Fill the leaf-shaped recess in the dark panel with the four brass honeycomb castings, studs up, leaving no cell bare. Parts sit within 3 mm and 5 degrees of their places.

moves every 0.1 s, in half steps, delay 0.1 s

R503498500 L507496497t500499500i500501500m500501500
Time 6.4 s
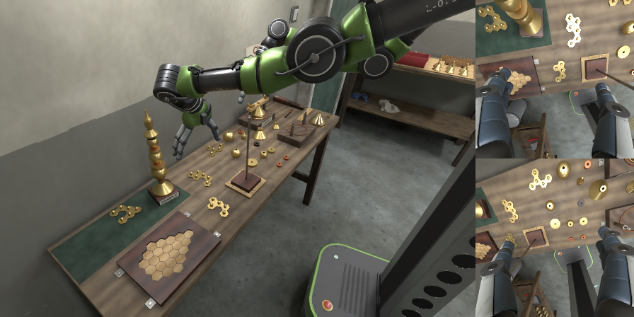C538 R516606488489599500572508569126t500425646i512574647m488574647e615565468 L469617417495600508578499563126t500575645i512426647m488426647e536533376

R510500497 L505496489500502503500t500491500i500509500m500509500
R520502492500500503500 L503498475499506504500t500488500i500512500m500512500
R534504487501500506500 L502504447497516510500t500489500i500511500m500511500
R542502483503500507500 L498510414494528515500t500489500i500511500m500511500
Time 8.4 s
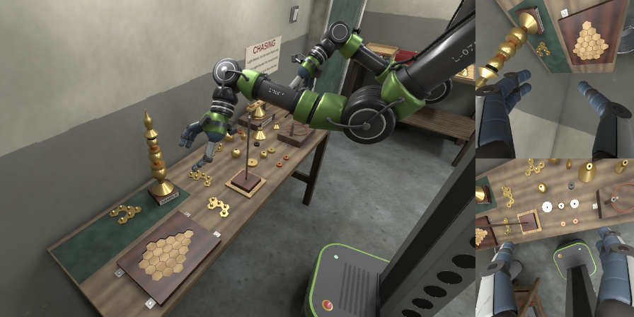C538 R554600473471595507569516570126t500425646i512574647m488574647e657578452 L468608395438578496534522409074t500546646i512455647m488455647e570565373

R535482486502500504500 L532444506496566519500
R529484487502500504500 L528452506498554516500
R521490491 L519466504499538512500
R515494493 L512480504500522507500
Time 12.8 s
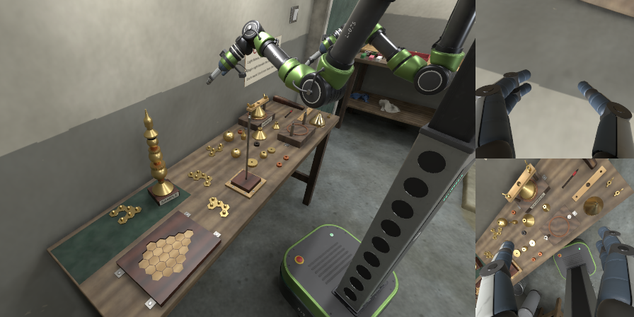C538 R589597537477595522594517528126t500425646i512574647m488574647e671578467 L478597514452571552445521419074t500546646i512455647m488455647e562574430

R502508497e499510502 L502508497e499510502
R502522497e499526502 L502522497e499524502
R502540497e499542502 L502540497e499542502
R501556498e500552500 L501556498e499552502
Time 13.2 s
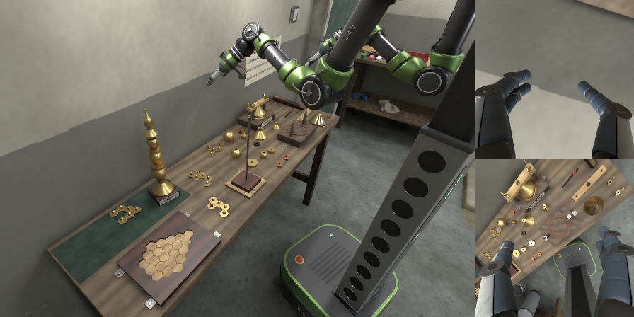C538 R589599536477595522594517528126t500425646i512574647m488574647e671580467 L478600514452571552445521419074t500546646i512455647m488455647e562575430

R500566500e501556498 L500566500e500556500
R500564500e501556498 L500564500e500556500
R501560498e500556500 L501558498e500556500
R502554497e499556502 L502554497e500556500
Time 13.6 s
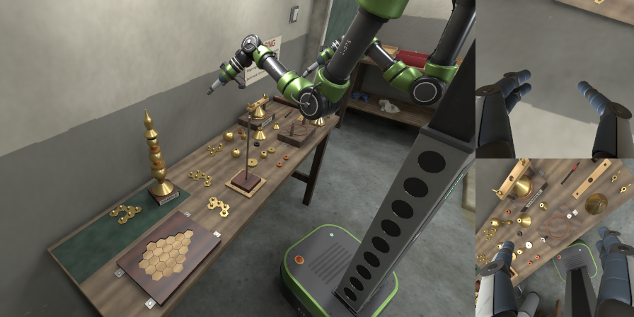C538 R589610537477595522594517528126t500425646i512574647m488574647e671588467 L478610514451571552445521419074t500546646i512455647m488455647e562584430

R502554497e499556502 L502554497e499556502
R501554498e499556502 L501556498e499556502
R501554498e499556502 L501554498e499556502
R501556498e499556502 L501554498e499556502
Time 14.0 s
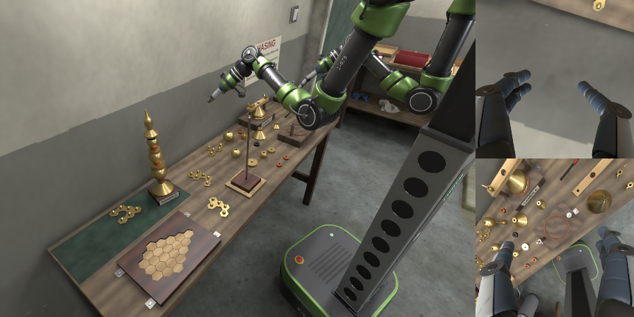C538 R589619536477595522594517528126t500425646i512574647m488574647e671597467 L478619514451571552445521419074t500546646i512455647m488455647e562593430

R501554498e499556502 L501554498e499556502
R501554498e499556502 L501554498e499556502
R501546498e496556505 L501546498e498554503
R501534498e495550506 L501534498e498548503
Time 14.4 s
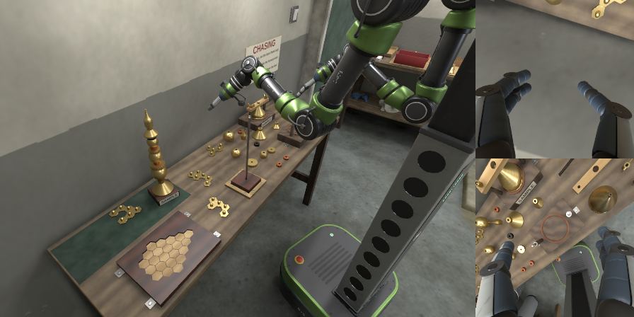C538 R589628537477595522594517528126t500425646i512574647m488574647e671606467 L478628514452571552445521419074t500546646i512455647m488455647e562602430

hold
hold
hold
hold
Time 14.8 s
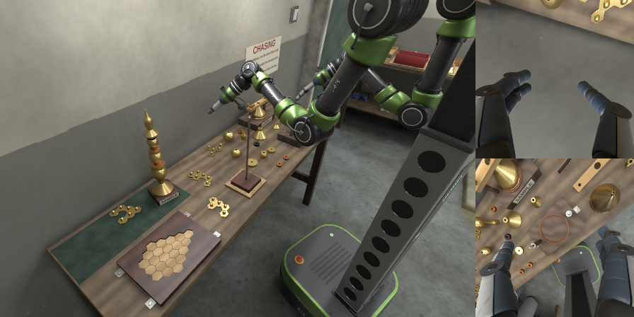C538 R589631537477595522594517528126t500425646i512574647m488574647e671612467 L478631514451571552445521419074t500546646i512455647m488455647e562608430

L501510496494508495500
L497520493488518489500
L494530491482528484500
L494536488477536484500
L492542487475538484500
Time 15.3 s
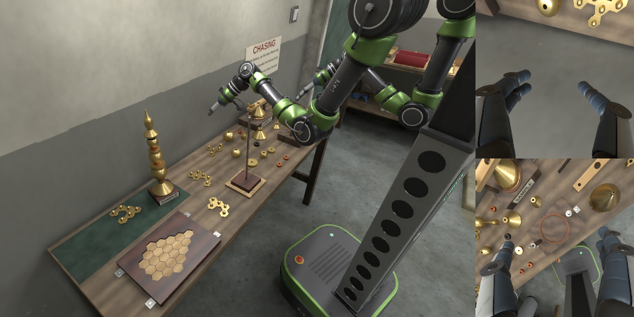C538 R589631537477595522594517528126t500425646i512574647m488574647e671612467 L477634514459575551440519423074t500546646i512455647m488455647e560608431

L495544486473540483500
L494542488472540484500
L494542488471540486500
R503500500 L494544488471540489500
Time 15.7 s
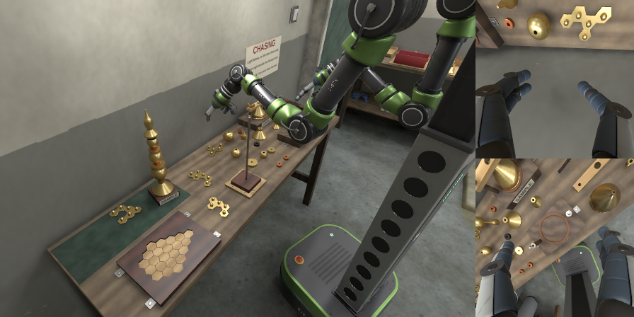C538 R589631536477595522594517528126t500425646i512574647m488574647e671612467 L477641512477586546426515435074t500546646i512455647m488455647e557607432

L494544488470540490500
L494544488469540492500
L495544489468540494500
L496544492468538496500
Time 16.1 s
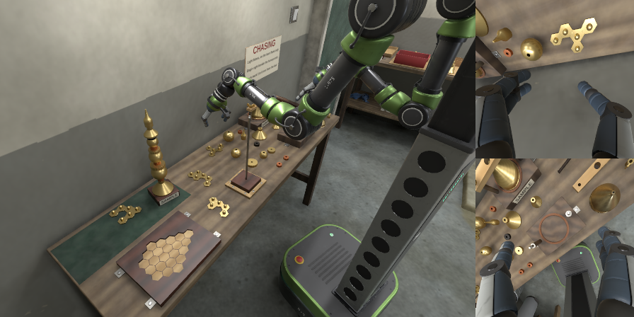C538 R589631537477595522594517528126t500425646i512574647m488574647e671612467 L476649510492593535414511451074t500546646i512455647m488455647e553605435

L496544492468538496500
L496544492468540499500
L495546489467540501500
L497554490470538503500
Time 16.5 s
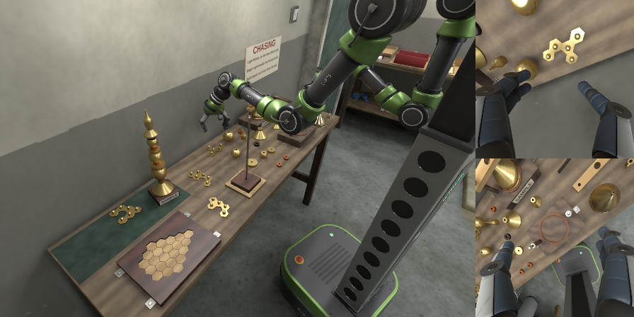C538 R589631537477595522594517528126t500425646i512574647m488574647e671612467 L475656508500598518405506469074t500546646i512455647m488455647e549602439

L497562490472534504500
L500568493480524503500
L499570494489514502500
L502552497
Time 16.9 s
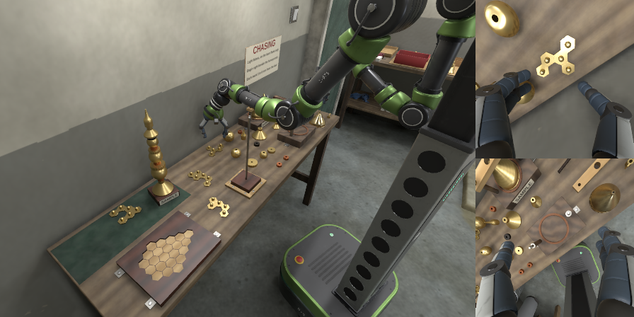C538 R589631537477595522594517528126t500425646i512574647m488574647e671612467 L474666507501600502401501488074t500546646i512455647m488455647e547600442

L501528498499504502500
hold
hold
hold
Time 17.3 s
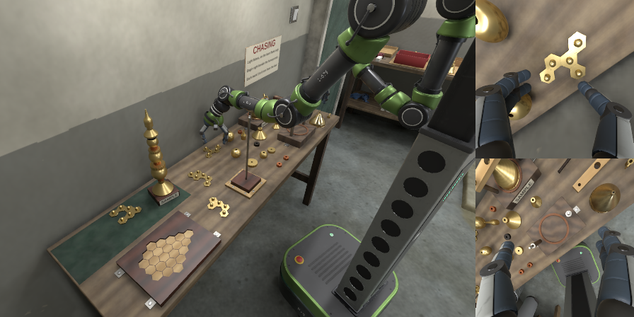C538 R589631537477595522594517528126t500425646i512574647m488574647e671612467 L474673506500600500400500491074t500546646i512455647m488455647e547599443

hold
L487486488500498500500
L470476476
L451476465
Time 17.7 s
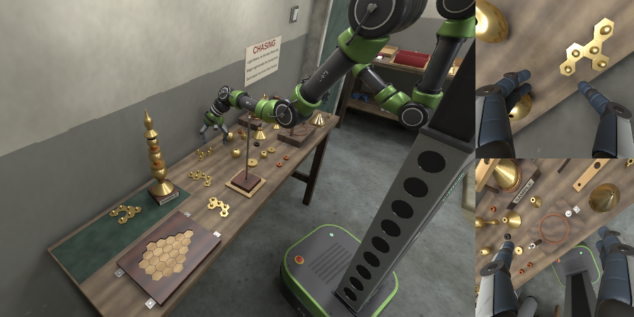C538 R589631537477595522594517528126t500425646i512574647m488574647e671612467 L474673506500600500400500492074t500546646i512455647m488455647e547599443

L443488459500498500500
L447504461
L458516467
L474514478
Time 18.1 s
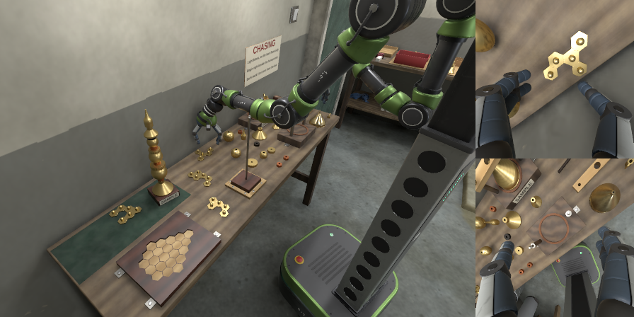C538 R589631537477595522594517528126t500425646i512574647m488574647e671612467 L466670500500600500400500490074t500546646i512455647m488455647e543599442

L485508489
hold
hold
L497498500t500502500
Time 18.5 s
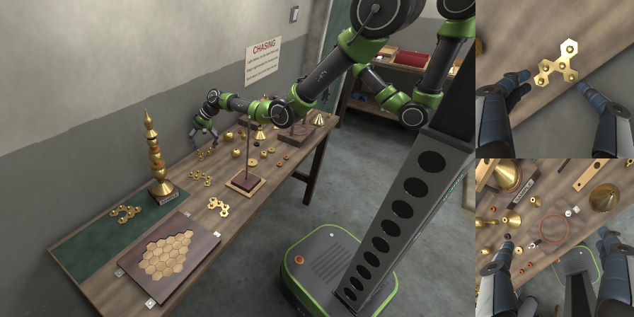C538 R590631537477595522594517528126t500425646i512574647m488574647e671612467 L463672498500600500401500490073t500545646i512455647m488455647e541598441

hold
L504498501t500503499
L515498503
L521498505t500503499
L519496504
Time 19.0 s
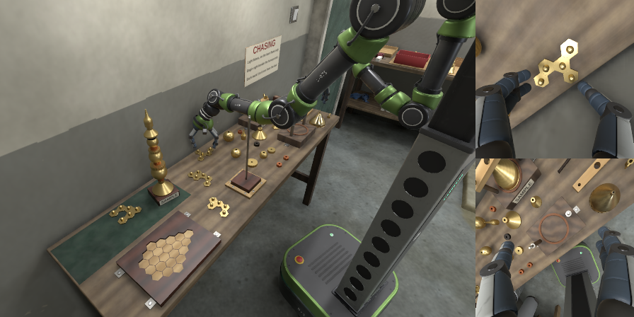C538 R589631537477595522594517528126t500425646i512574647m488574647e671612467 L463673498500600500401500490074t500546645i512455647m488455647e542598441

Lt500499500
hold
hold
hold
